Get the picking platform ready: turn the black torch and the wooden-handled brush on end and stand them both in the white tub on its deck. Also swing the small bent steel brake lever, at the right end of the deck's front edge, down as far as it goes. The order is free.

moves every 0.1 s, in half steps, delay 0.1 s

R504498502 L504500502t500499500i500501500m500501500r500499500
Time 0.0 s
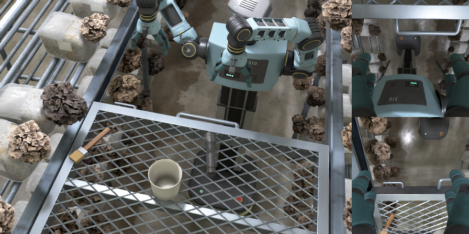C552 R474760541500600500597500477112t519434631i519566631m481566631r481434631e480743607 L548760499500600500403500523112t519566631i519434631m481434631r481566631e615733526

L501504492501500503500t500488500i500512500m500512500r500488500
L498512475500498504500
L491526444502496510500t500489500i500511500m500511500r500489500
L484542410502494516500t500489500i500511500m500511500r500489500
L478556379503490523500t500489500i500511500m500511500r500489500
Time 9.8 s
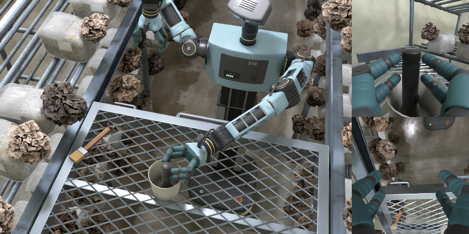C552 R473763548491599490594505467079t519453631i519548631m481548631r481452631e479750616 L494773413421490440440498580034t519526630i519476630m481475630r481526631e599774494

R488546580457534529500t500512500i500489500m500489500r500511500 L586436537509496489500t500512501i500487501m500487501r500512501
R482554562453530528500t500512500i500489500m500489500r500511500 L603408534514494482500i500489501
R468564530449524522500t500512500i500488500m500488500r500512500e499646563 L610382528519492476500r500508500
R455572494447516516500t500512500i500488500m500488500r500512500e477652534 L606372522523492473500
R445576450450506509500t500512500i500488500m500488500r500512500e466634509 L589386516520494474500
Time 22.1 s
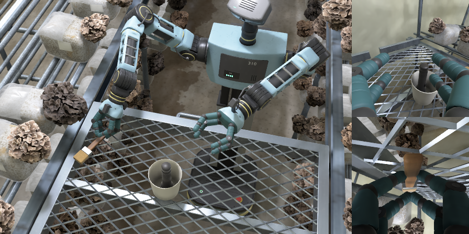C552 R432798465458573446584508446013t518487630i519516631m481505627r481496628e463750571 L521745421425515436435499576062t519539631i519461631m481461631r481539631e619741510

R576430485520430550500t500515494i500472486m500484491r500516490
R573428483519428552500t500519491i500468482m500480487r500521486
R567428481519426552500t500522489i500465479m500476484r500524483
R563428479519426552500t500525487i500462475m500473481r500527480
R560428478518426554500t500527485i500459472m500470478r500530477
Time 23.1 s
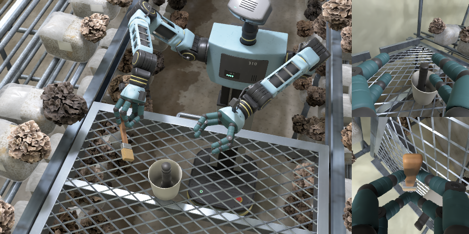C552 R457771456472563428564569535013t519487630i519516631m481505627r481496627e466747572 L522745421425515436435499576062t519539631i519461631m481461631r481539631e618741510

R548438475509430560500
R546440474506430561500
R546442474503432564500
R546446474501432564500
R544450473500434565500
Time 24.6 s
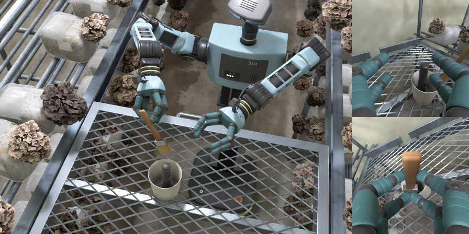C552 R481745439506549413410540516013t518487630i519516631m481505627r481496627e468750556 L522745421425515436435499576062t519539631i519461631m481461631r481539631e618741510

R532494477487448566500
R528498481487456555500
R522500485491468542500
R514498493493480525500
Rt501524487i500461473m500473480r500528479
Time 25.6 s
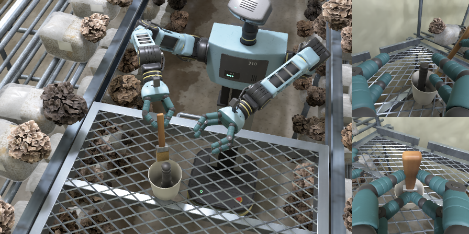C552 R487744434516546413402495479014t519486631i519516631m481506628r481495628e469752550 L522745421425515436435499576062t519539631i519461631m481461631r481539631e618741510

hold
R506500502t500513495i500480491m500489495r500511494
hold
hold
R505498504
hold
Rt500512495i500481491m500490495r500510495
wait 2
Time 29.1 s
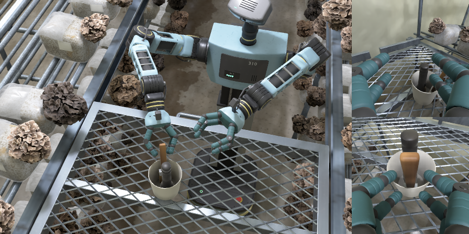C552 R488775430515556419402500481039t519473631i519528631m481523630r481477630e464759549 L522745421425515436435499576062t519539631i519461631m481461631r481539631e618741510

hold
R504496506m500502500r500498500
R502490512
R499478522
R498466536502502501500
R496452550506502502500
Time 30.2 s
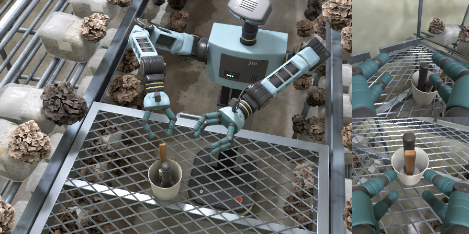C552 R486764443511562422401498484038t519473631i519528631m481527631r481473631e464754557 L522745421425515436435499576062t519539631i519461631m481461631r481539631e619741510

R503462545
R502478527
hold
R504496506502500501500
hold
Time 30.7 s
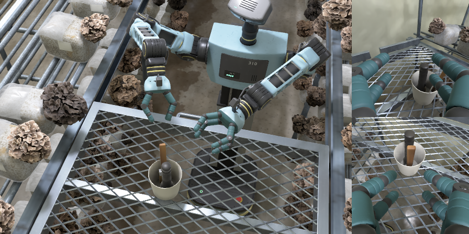C552 R485756451508566426401494485038t519473631i519528631m481527631r481473631e465752560 L522745421425515436435499576062t519539631i519461631m481461631r481539631e618741510

hold
hold
hold
hold
hold
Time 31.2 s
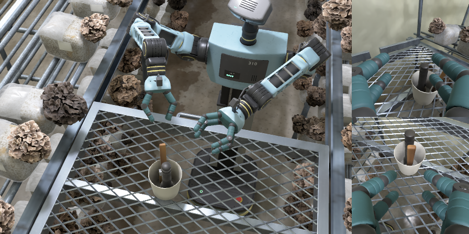C552 R486756451508567426401494485038t519473631i519528631m481527631r481473631e465751560 L522745421425515436435499576062t519539631i519461631m481461631r481539631e618741510

hold
hold
hold
hold
hold
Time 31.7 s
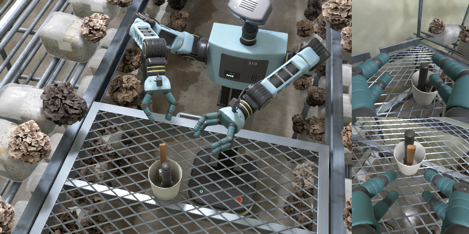C552 R485756451508567426401494485038t519473631i519528631m481527631r481473631e465751560 L522745421425515436435499576062t519539631i519461631m481461631r481539631e618741510

done
